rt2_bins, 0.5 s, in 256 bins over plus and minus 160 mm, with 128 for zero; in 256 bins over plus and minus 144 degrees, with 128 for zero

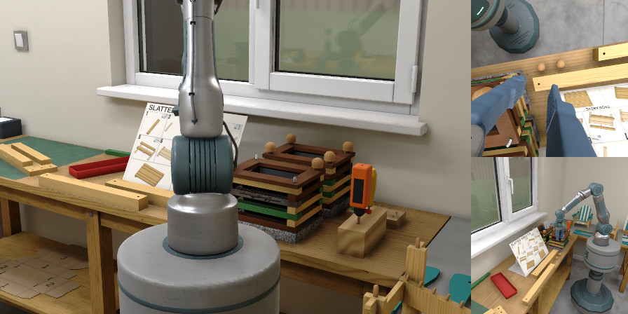R 488 143 200, 0 1 -100, 73 69 1, 42. Base. Camera -1130 -325 647, 94 21 -27, 22 -98 0

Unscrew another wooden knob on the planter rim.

0 131 42 158 127 128 93 127 128 128 128
